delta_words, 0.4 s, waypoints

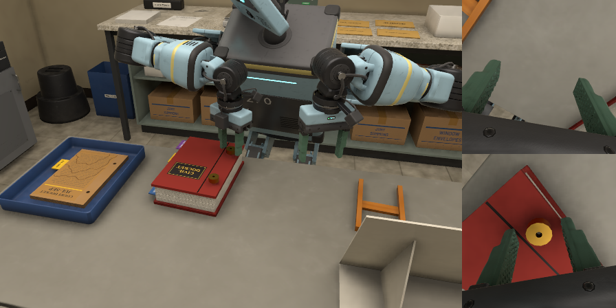R -4 545 903, 0 100 0, 73 0 -68, 47. L 208 474 752, 0 100 1, -98 0 -20, 80. Base. Camera 632, 0 53 85, 100 1 0

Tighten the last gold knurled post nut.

R left 27 up 42 away 14 open 11 L right 0 tipaway 0 B500500500
